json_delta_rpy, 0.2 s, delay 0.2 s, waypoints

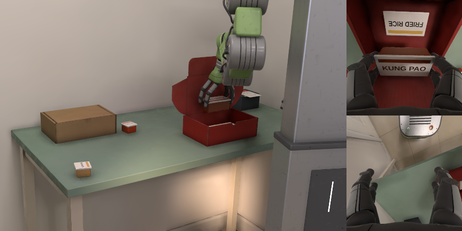R 383 -180 141, 0 0 -100, 0 100 0, 126, tips 18 -74 147, 18 74 147, -18 74 147, -18 -74 147. L 514 135 136, 20 8 -98, -37 93 0, 108, tips 18 62 147, 18 -61 147, -18 -62 147, -18 62 147. Base. Camera -1239 690 634, 93 -20 -30, -20 -98 3

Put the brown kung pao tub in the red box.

{"right": {"position": {"x": 0.1, "y": 1.0, "z": 0.1}, "thumb": {"thumb_x": -0.1, "thumb_y": 0.0, "thumb_z": 0.0}, "index": {"index_x": 0.0, "index_y": -0.1, "index_z": -0.1}, "middle": {"middle_x": 0.0, "middle_y": -0.5, "middle_z": 0.1}, "ring": {"ring_x": 0.0, "ring_y": 0.1, "ring_z": 0.1}}, "left": {"position": {"x": -0.8, "y": -0.3, "z": -62.0}, "rotation": {"roll": -0.1, "pitch": 0.2, "yaw": -0.4}, "grip": 0.74, "thumb": {"thumb_x": 0.0, "thumb_y": -9.1, "thumb_z": 1.4}, "index": {"index_x": 0.0, "index_y": 15.7, "index_z": 1.7}, "middle": {"middle_x": 0.0, "middle_y": 16.9, "middle_z": 1.8}, "ring": {"ring_x": 0.0, "ring_y": -16.4, "ring_z": 1.9}}, "base": {"forward": -0.2, "left": -0.3, "turn_left": 0.0}}
